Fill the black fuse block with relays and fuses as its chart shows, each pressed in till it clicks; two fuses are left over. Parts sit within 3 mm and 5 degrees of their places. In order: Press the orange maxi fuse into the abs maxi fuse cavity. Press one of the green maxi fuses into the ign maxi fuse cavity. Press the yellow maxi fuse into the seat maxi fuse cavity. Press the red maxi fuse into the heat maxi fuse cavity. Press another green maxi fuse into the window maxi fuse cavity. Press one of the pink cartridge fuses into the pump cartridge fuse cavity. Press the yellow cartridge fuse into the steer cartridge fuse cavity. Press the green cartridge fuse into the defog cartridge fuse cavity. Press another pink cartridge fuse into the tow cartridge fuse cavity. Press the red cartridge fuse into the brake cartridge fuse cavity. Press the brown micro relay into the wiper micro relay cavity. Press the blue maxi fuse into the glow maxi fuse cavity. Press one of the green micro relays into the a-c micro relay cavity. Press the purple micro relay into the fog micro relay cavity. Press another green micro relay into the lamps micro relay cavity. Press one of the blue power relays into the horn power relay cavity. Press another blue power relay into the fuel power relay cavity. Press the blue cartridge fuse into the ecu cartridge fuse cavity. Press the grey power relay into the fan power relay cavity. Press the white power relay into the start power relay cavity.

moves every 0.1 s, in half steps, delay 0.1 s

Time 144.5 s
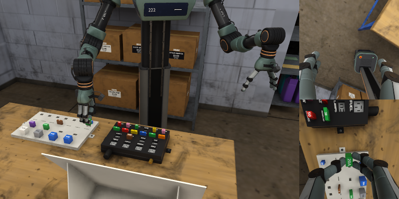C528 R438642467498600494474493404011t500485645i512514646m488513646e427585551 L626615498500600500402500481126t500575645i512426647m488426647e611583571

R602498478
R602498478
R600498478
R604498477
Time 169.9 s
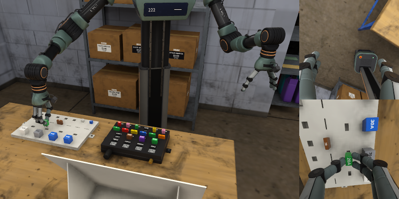C528 R381654482498600494474494404011t500485645i512513646m488513646e401568558 L626615498500600500402500481126t500575645i512426647m488426647e611583571

R544448493
R571450487
R588464482
R600482478
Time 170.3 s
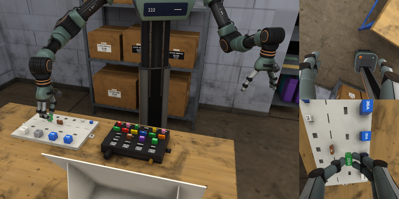C528 R390644480498600494474493404011t500485645i512513646m488513646e398565560 L626615498500600500402500481126t500575645i512426647m488426647e611583571

R601494476
R602496478501500498500
R602496478
R600498478
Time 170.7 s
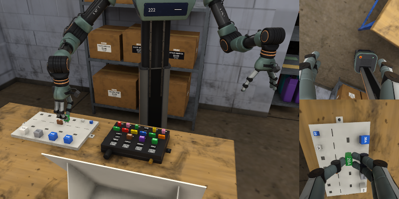C528 R412642475498600494474494404011t500485645i512513646m488513646e408575557 L626615497500600500402500481126t500575645i512426647m488426647e611583571

R604498479
R601498480
R602498478
R602498478
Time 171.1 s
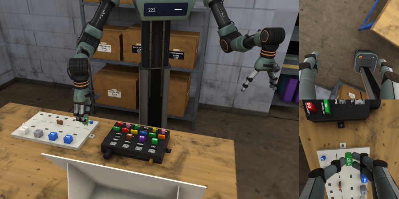C528 R434642470499600494474494404011t500485645i512513646m488513646e425584552 L626615498500600500402500481126t500575645i512426647m488426647e611583571

R600500478
R596502479
R590512481
R571524487
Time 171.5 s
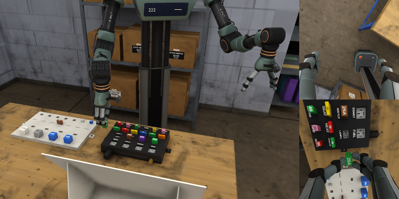C528 R456643464499600494474494404011t500485645i512513646m488513646e446589546 L626615498500600500402500481126t500575645i512426647m488426647e611583571

R544528493
R518528497
R502518501
hold
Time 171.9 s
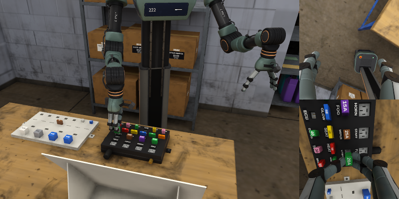C528 R467649462498600495474494404011t500485645i512513646m488513646e456590544 L626616498500600500402500481126t500575645i512426647m488426647e611583571

R499498502
hold
hold
hold
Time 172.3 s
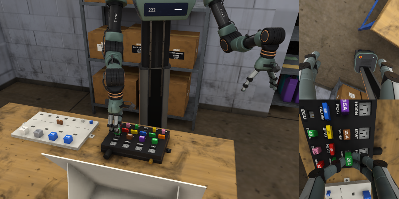C528 R467649462499600494474494404011t500485645i512513646m488513646e456590544 L626615498500600500402500481126t500575645i512426647m488426647e611583571

hold
R496498501
hold
hold
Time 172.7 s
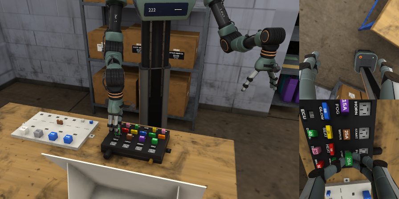C528 R467649462499600494474494404011t500485645i512513646m488513646e456590544 L626615498500600500402500481126t500575645i512426647m488426647e611583571

hold
R501506502
R501512504
R499510504
R499506502
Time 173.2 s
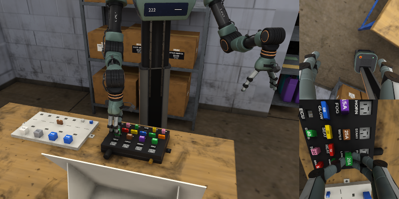C528 R467651462499600494474494404011t500485645i512513646m488513646e456590544 L626615498500600500402500481126t500575645i512426647m488426647e611583571

R499508502
R499510502
R499508502
hold
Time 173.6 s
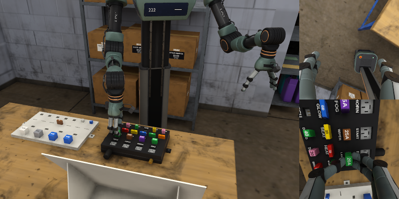C528 R467653462499600494474494404011t500485645i512513646m488513646e456590544 L626615498500600500402500481126t500575645i512426647m488426647e611583571

hold
R499512502t500513495i500489496m500488496
R497522505t500520491i500483493m500483493
R497524505t500521490i500482492m500482492
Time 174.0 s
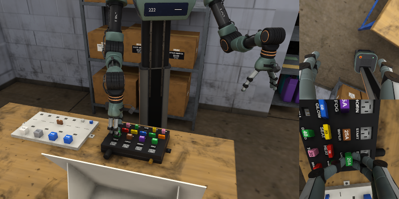C528 R467654462499600494474494404011t500485645i512513646m488513646e456589544 L626615498500600500402500481126t500575645i512426647m488426647e611583571

R496526507
hold
hold
hold
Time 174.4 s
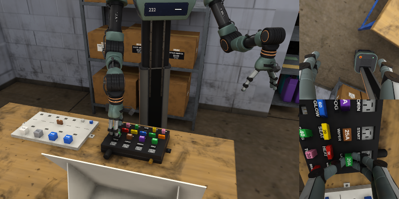C528 R467655462499600494474493404010t500486644i512512646m488512646e456589544 L627615498500600500402500481126t500575645i512426647m488426647e611583571

hold
R499508502t500511496i500491497m500491497
R499498502t500499500i500499500m500499500
R498496501t500499500i500501500m500501500
R498492501t500498500i500503500m500503500
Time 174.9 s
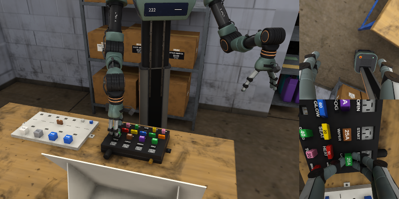C528 R467655462499600494474494404013t500484645i512513646m488513646e456590544 L626616498500600500402500481126t500575645i512426647m488426647e611583571

R490478503t500498500i500504500m500504500
R478466503t500493500i500509500m500509500
R450466500t500487499i500512500m500513500
R422472498t500490500i500511500
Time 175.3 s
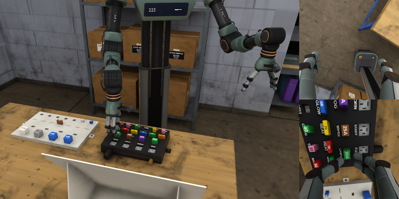C528 R463650462499600494474494404024t500478645i512519646m488519646e454590544 L626615498500600500402500481126t500575645i512426647m488426647e611583571

R405482495
R400492495
R401496497
R401496497
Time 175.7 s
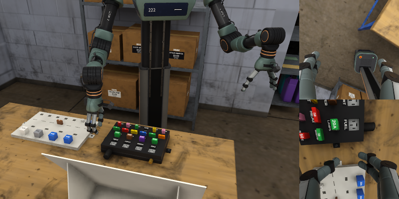C528 R443647460499600495474494404041t500470645i512528646m488528646e440587543 L626615498500600500402500481126t500575645i512426647m488426647e611583571

R401500498498500501500
R403502496
R416512498
R430522498
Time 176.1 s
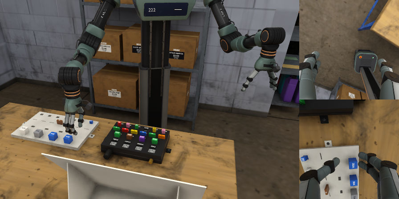C528 R422648459499600494474494404041t500470645i512528646m488528646e427581542 L626615498500600500402500481126t500575645i512426647m488426647e611583571

R458526500
R477524501
R494512502
hold
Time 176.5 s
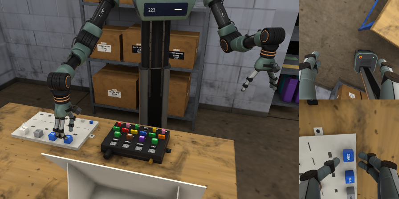C528 R413654459499600494474494404041t500470645i512528646m488528646e425578540 L626615498500600500402500481126t500575645i512426647m488426647e611583571

R501498504
hold
R499502502t500503500i500497500m500496500
R501514502t500504500i500496500
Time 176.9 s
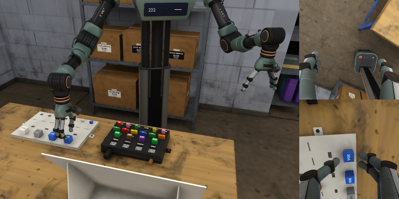C528 R413654459498600494474494404041t500470645i512528646m488528646e425578540 L626615498500600500402500481126t500575645i512426647m488426647e611583571

R501526502t500504500i500496500m500496500
R501524504t500504500i500496500m500496500
R501510502t500504500i500496500m500496500
R501502502t500504500i500496500m500496500
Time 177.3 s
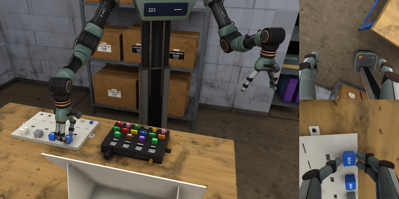C528 R413659459499600494474494404031t500475645i512524646m488523646e426578538 L626615498500600500402500481126t500575645i512426647m488426647e611583571

Rt500504500i500496500m500496500
R501498504t500504500i500496500m500496500
Rt500501500i500499500m500499500
Rt500506498i500496499m500496499
Rt500511496i500492497m500492497
R501492502t500512496i500491497m500490497
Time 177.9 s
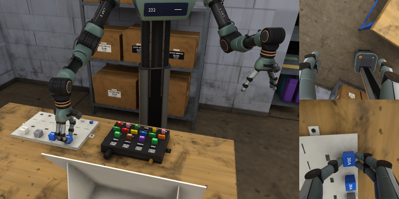C528 R413659459498600494474494404025t500479645i512520646m488520647e427578538 L626615498500600500402500481126t500575645i512426647m488426647e611583571

R501482502t500512496i500490497m500490497
R501472502t500512496
R501468502
R499478504
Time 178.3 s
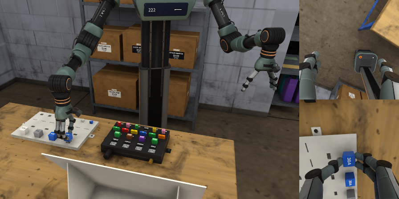C528 R413655459498600494474493404023t500479645i512520646m488520646e426578539 L626615498500600500402500481126t500575645i512426647m488426647e611583571

R499490502
hold
hold
R509478502
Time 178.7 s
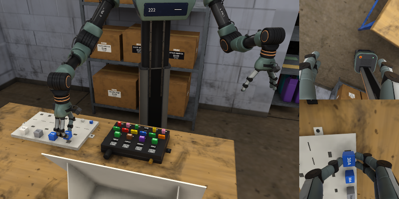C528 R413653459498600494474494404023t500479645i512520646m488520646e424578540 L626615498500600500402500481126t500575645i512426647m488426647e611583571

R518458499
R544448493
R574450488
R593464482
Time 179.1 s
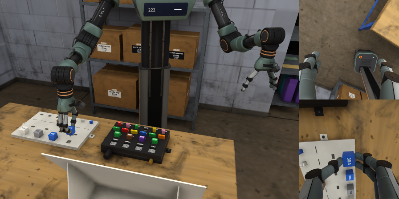C528 R420645457498600494474493404023t500479645i512520646m488520646e424579541 L626615498500600500402500481126t500575645i512426647m488426647e611583571

R602482479
R605494481502500499500
R603496481
R605498481
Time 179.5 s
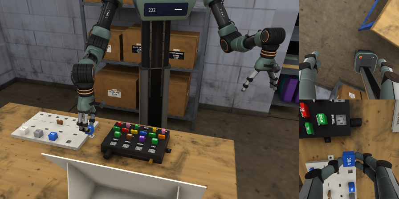C528 R442642453499600494474494404023t500479645i512520646m488520646e437582537 L626615497500600500402500481126t500575645i512426647m488426647e611583571

R603498481
R605498481500500500500
R605498481
R605498481
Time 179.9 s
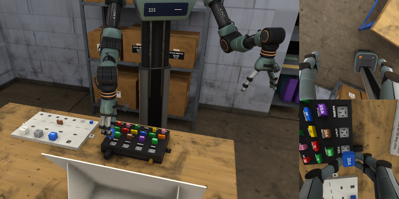C528 R465642448498600495474495404023t500479645i512520646m488520646e454582531 L626615498500600500402500481126t500575645i512426647m488426647e611583571

R601502482500500500500
R591512483
R576522488
R544528493500500500500
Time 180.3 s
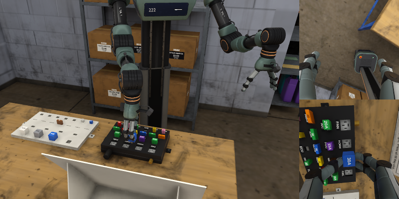C528 R486644444498600495474495404023t500479645i512520646m488520646e470577525 L626616498500600500402500481126t500575645i512426647m488426647e611583571

R518528499
R504516501
R499504502
hold
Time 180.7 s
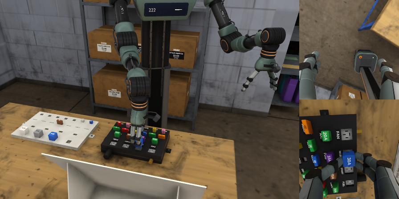C528 R491649443498600495474495404023t500479645i512520646m488520646e474573522 L626615498500600500402500481126t500575645i512426647m488426647e611583571

hold
R499504504
R497510505
R497508503
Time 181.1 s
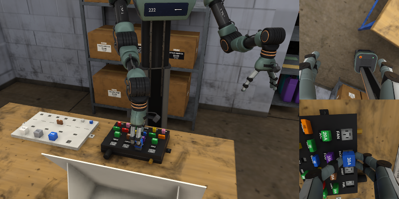C528 R491650443498600495474495404023t500479645i512520646m488520646e474573522 L626615498500600500402500481126t500575645i512426647m488426647e611583571

R499504502
R499506502
R499510502
hold
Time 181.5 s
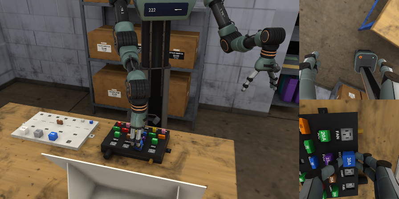C528 R491652443498600495474495404023t500479645i512520646m488520646e474572521 L626615498500600500402500481126t500575645i512426647m488426647e611583571

hold
hold
R497512505t500515494i500489496m500488496
R498522507t500521491i500484495m500483494
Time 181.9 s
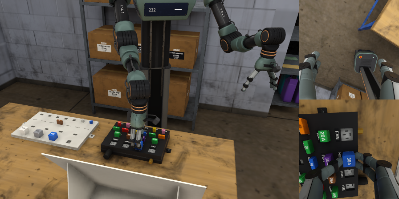C528 R491653443498600495474495404023t500479645i512520646m488519646e474572521 L626615498500600500402500481126t500575645i512426647m488426647e611583571

R496524507t500522490i500483494
R495526510m500482494
Rt500521491
hold
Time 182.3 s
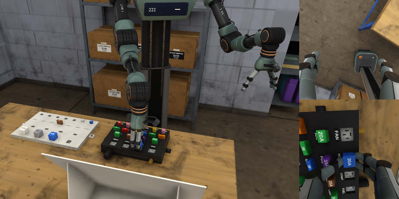C528 R491655443498600494474494404022t500480644i512519646m488519646e475570519 L627615498500600500402500481126t500575645i512426647m488426647e611583571

hold
R497508505t500511496i500491497m500491497
R499498502t500501500i500499500m500499500
R499496502t500499500i500501500m500501500
R497492503t500498500i500503500m500503500
R487478506t500498500i500504500m500504500
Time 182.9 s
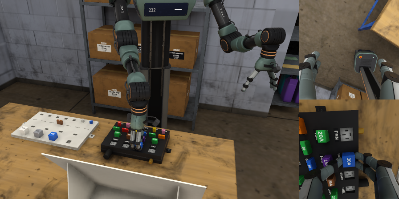C528 R491655443498600495474495404025t500478645i512520646m488520646e475571520 L626616497500600500402500481126t500575645i512426647m488426647e611583571

R470464511t500495500i500506500m500507500
R439464519t500494500i500506500
R411472523m500504500
R393484526
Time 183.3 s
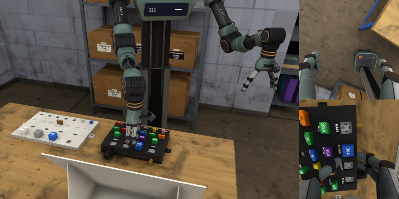C528 R484649444498600495474494404036t500473645i512526646m488526646e470577525 L627615498500600500402500481126t500575645i512426647m488426647e611583571

R390494525m500501500
R392500524500500500500i500501501
R390500525
R393498526
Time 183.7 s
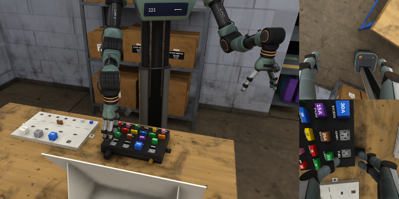C528 R461647449498600495474494404041t500470645i512528646m488528646e454583532 L626615498500600500402500481126t500575645i512426647m488426647e611583571

R393498526
R393498526
R393498526498500501500
R390498525
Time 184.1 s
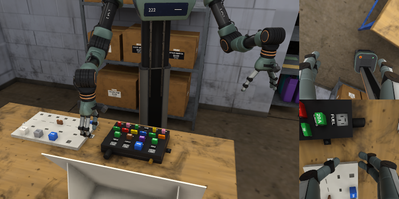C528 R438647455498600495474495404041t500470645i512529647m488528646e437582537 L626615498500600500402500481126t500575645i512426647m488426647e611583571

R392498524
R393498526
R393500526
R403512525
